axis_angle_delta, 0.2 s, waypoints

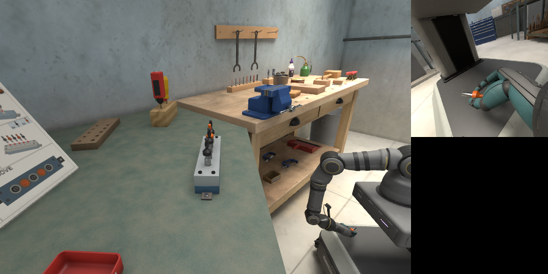R 129 -87 289, -77 -44 -47, -50 87 0, 9, tips 13 23 104, 13 51 106, 5 38 53. Base. Camera 765 745 1167, 10 -91 -39, -100 -9 -4

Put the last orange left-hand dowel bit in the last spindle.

position: 1.4 0.0 1.4; rotation: 0.21 0.01 0.98 0.6; gripper: 0.0; thumb: 0.1 1.2 -0.3; index: 0.1 -1.0 -0.4; middle: 0.0 0.0 0.0
base: -0.1 0.0 0.0
